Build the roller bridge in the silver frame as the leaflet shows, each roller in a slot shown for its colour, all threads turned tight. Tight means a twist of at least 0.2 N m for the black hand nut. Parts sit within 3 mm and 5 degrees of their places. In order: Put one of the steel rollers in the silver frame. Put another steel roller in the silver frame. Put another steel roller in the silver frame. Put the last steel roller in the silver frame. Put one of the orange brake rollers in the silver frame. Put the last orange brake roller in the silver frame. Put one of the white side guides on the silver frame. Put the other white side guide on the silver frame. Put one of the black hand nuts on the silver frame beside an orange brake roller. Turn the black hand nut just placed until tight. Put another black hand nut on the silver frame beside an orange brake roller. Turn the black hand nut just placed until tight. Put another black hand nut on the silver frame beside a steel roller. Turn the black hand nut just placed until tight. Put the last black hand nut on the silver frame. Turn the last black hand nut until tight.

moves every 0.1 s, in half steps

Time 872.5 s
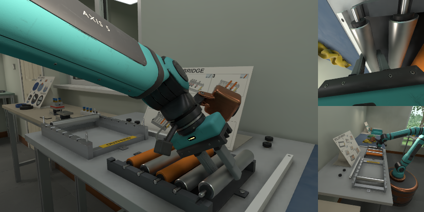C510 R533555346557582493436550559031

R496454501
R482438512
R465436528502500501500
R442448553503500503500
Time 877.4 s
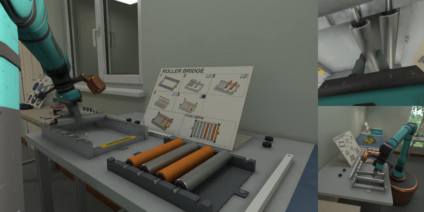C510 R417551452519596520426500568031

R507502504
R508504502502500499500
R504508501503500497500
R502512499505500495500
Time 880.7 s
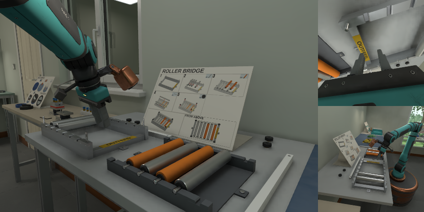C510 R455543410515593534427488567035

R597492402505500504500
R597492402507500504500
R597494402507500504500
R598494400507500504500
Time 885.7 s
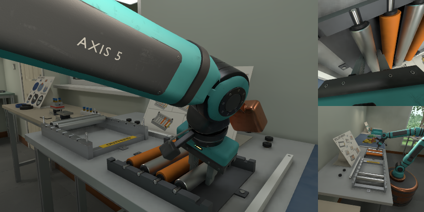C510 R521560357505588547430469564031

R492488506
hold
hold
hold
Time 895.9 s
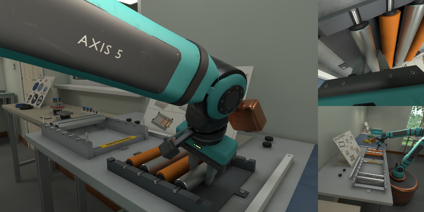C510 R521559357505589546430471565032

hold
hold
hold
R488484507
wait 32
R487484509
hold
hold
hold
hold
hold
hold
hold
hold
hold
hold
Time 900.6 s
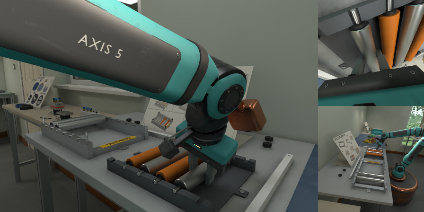C510 R521559357506589546430471565032

hold
hold
hold
hold
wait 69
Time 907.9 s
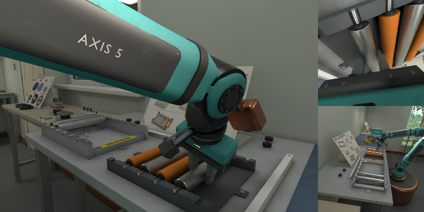C510 R521559357506589546430471565032

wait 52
R488484507
hold
hold
hold
hold
hold
hold
hold
hold
hold
hold
R490484508
hold
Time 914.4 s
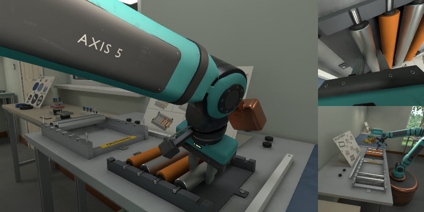C510 R521559357505589546430471565031

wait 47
R488484507
hold
hold
hold
hold
hold
hold
hold
hold
hold
hold
hold
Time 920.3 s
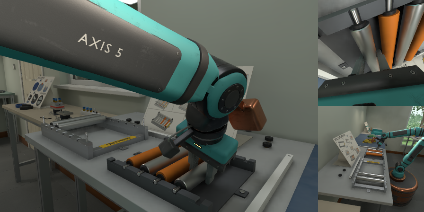C510 R521559357505589546430471565031

hold
hold
hold
hold
hold
hold
hold
hold
hold
R490482508
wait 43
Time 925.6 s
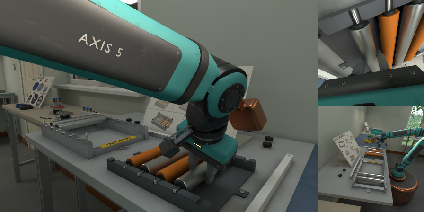C510 R521559357505589546430470565031

hold
hold
hold
hold
hold
hold
hold
hold
hold
hold
hold
hold
hold
hold
hold
hold
R490482508
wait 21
R488482507
hold
hold
hold
hold
hold
hold
hold
hold
hold
hold
hold
hold
hold
hold
hold
hold
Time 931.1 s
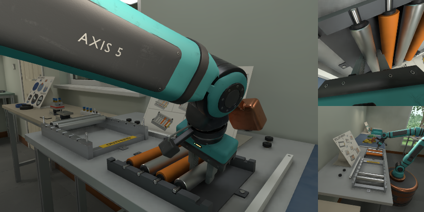C510 R521559357505589546430471565031

hold
hold
hold
hold
hold
hold
hold
hold
hold
hold
hold
hold
hold
hold
R488480507
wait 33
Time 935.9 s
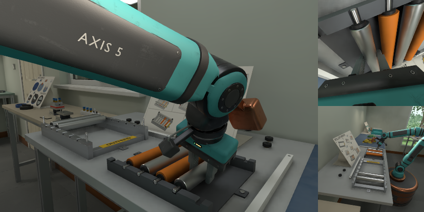C510 R521559357505589546430471565031

hold
hold
hold
hold
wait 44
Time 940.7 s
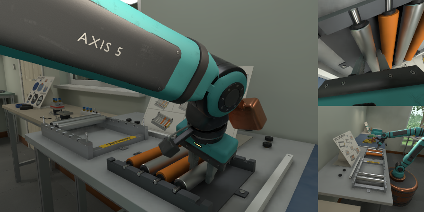C510 R521559357505589546430471565031

hold
hold
hold
hold
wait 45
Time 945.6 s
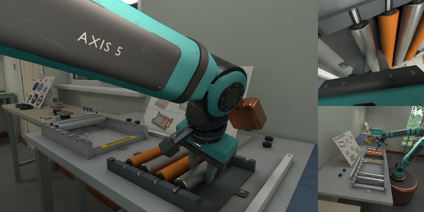C510 R521559357506589546430471565031

hold
hold
hold
R487484509
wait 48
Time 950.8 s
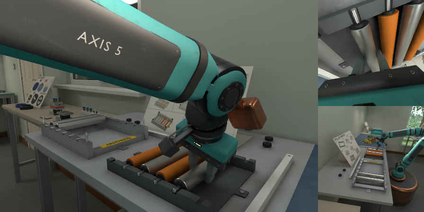C510 R521558357506589546430471565031

hold
hold
hold
hold
hold
hold
R487484509
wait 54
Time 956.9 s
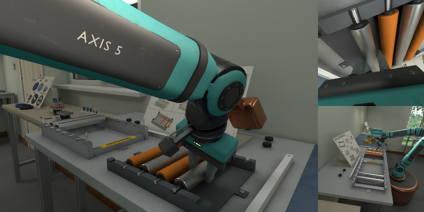C510 R521558357506589546430471565031

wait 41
R487484509
hold
hold
hold
hold
hold
hold
hold
hold
hold
hold
hold
hold
hold
hold
hold
hold
hold
hold
hold
hold
hold
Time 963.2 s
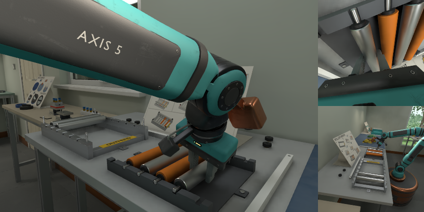C510 R521558357506589546430471565031

hold
hold
hold
hold
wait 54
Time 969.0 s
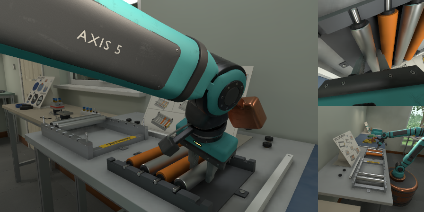C510 R521558357506589546430471565031

hold
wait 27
R490484508
hold
hold
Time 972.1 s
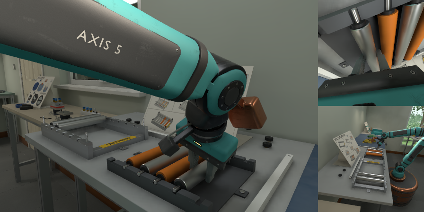C510 R521558357506589546430471565031

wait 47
R488484507
hold
hold
hold
hold
hold
hold
hold
hold
hold
hold
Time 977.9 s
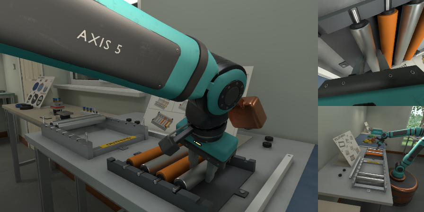C510 R521558357506589546430471565031

hold
hold
hold
hold
hold
hold
hold
hold
hold
hold
hold
hold
hold
hold
hold
hold
hold
hold
hold
hold
R488482507
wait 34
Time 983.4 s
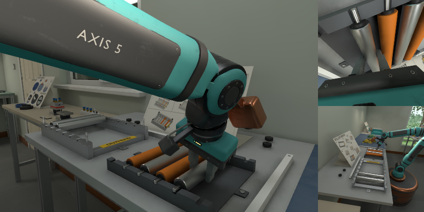C510 R521558357506589546430471565031

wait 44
R488482507
hold
hold
hold
hold
hold
hold
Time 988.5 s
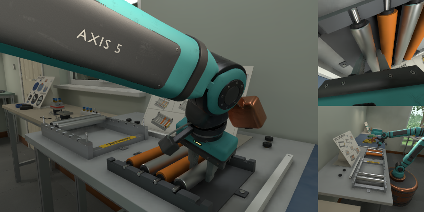C510 R521558357506589546430471565031

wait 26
R488482507
hold
hold
hold
hold
hold
hold
hold
hold
hold
hold
hold
hold
hold
hold
hold
hold
hold
hold
hold
hold
hold
hold
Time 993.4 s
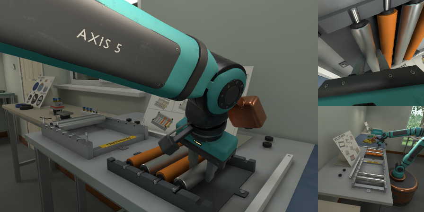C510 R521558357506589546430471565031

hold
hold
hold
hold
hold
hold
hold
hold
hold
hold
hold
hold
R488482507
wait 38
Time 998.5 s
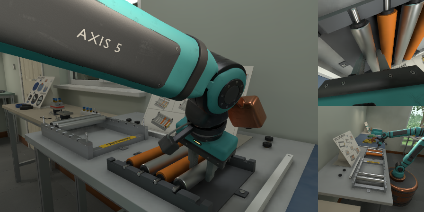C510 R521558357506589545430471565031

hold
hold
hold
hold
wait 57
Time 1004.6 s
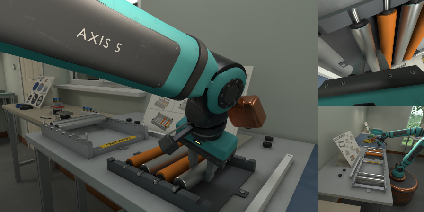C510 R521558357506589545430471565031

hold
hold
hold
hold
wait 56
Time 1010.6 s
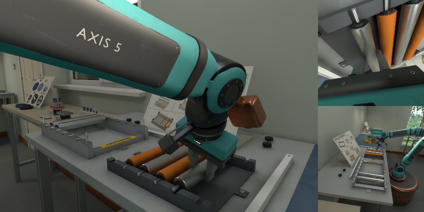C510 R521557357506589546430471565031

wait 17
R487484509
hold
hold
hold
hold
hold
hold
hold
hold
hold
hold
hold
hold
hold
hold
hold
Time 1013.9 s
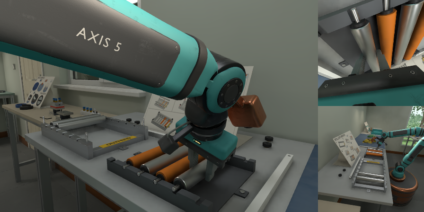C510 R521557357506589545430471565032

hold
hold
hold
hold
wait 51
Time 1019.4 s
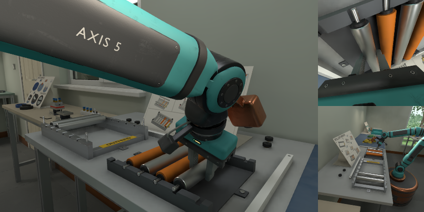C510 R521557357506589545430471565032

hold
hold
hold
hold
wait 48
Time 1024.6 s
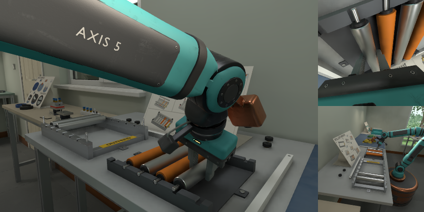C510 R521557357506589545430471565032

hold
hold
hold
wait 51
R487486509
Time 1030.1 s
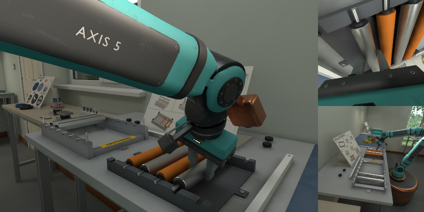C510 R521557357506589545430471565032

hold
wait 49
R487486509
hold
hold
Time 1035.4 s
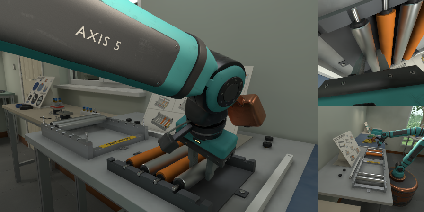C510 R521557357506589545430471565032

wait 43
R487486509
hold
hold
hold
hold
hold
hold
hold
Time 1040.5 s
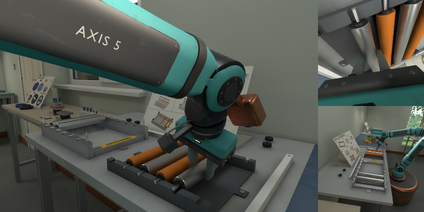C510 R521557357506589545430471565032

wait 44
R487486509
hold
hold
hold
hold
hold
hold
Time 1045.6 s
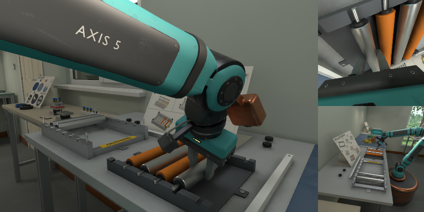C510 R521557357506589545430471565032

hold
hold
hold
hold
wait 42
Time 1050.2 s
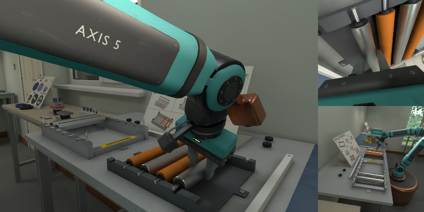C510 R521557357506589545430471565031

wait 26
R487486509
hold
hold
hold
hold
hold
hold
hold
hold
hold
hold
hold
hold
hold
hold
hold
hold
hold
hold
hold
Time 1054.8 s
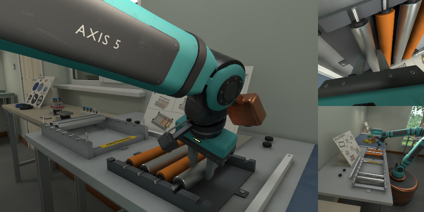C510 R521557357506589545430471565031

hold
hold
hold
hold
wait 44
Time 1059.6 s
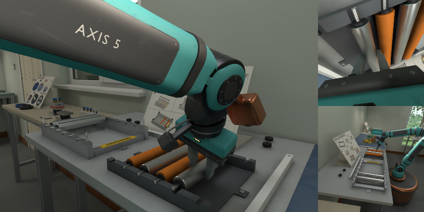C510 R521556357506589545430471565031

hold
hold
hold
hold
hold
hold
hold
hold
hold
hold
hold
hold
R487486509
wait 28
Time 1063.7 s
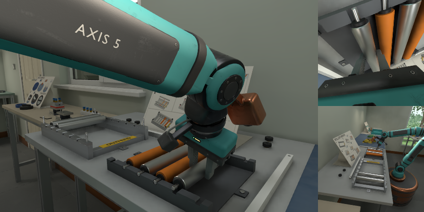C510 R521556357506589545430472565031

hold
hold
hold
hold
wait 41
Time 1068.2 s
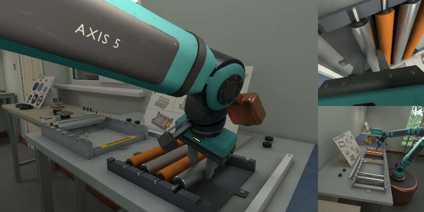C510 R521556357506589545430472565031

hold
hold
hold
hold
hold
hold
hold
hold
R487486509
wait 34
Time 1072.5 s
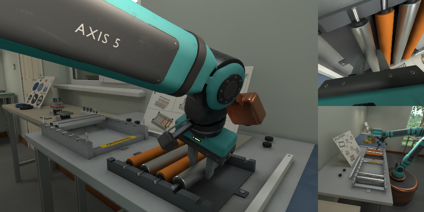C510 R521556357506589545430472565031

hold
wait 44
R488486507
hold
hold
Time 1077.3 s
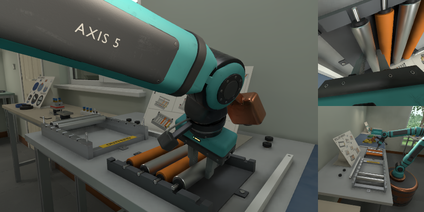C510 R521556357506589545430471565031

hold
hold
hold
hold
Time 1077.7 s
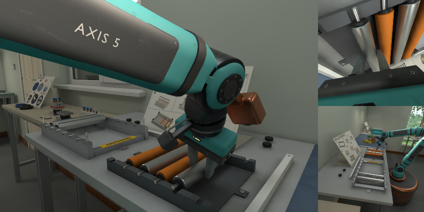C510 R521556357506589545430472565031

hold
hold
hold
R488486507
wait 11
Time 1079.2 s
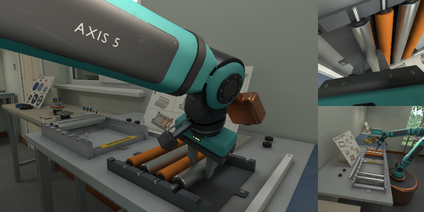C510 R521556357506589545430472565031

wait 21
R488486507
hold
hold
hold
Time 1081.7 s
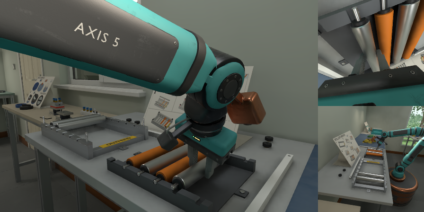C510 R521556357506589545430472565031

hold
hold
hold
hold
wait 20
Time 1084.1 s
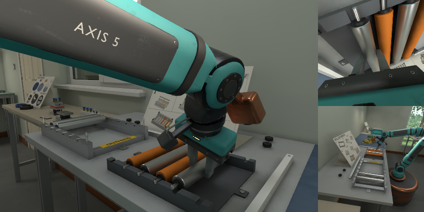C510 R521556357506589545430472565031

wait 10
R488488507
R490490506
R491492504
R493492504
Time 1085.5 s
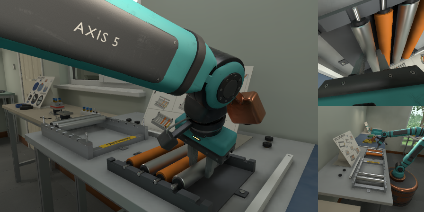C510 R521556357506589545430471565031

R493494502
R495496503
hold
hold
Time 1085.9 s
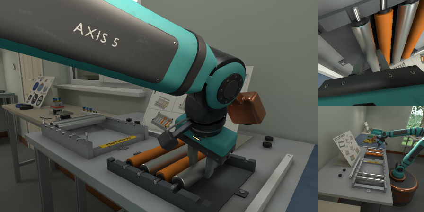C510 R521556357506589546430471565031

R495496503
R496496501
hold
hold
hold
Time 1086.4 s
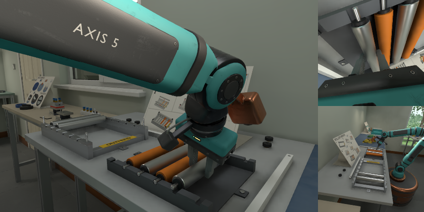C510 R521556357505589546430470565031

R498498499
hold
hold
R498498499501500502510
R498498499501500502504
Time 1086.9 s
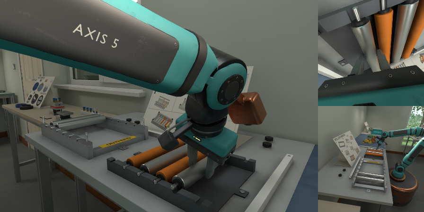C510 R521556357505588547430470565042

hold
hold
hold
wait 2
R499498498503498505500
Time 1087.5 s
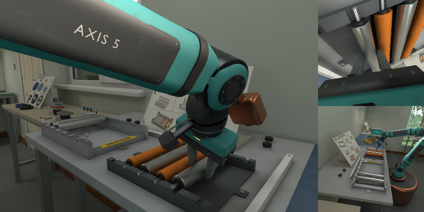C510 R521556357504588547430469565035

R497496495508498510500
R495496495512498518500
R495496495516498523500
R495498496519496528500
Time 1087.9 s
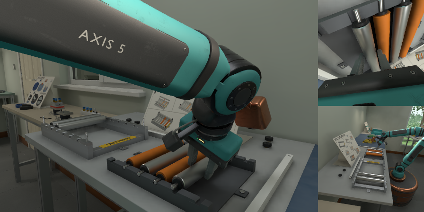C510 R520555357496585552433460562035

R499498498521496531500
R499502502519496530500
R498504506515498527500
R495508509513498520500
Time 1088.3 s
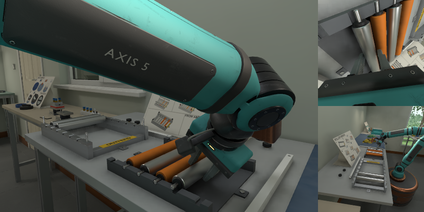C510 R520556357481577561440442555035

R495510509510498515500
R496508505
hold
hold
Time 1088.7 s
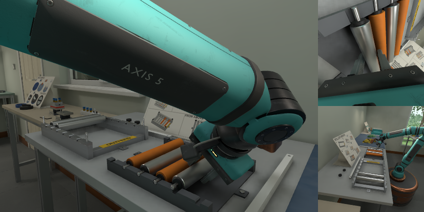C510 R520557359475573564444436552035

R498498499
hold
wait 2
R499498498500500500465
hold
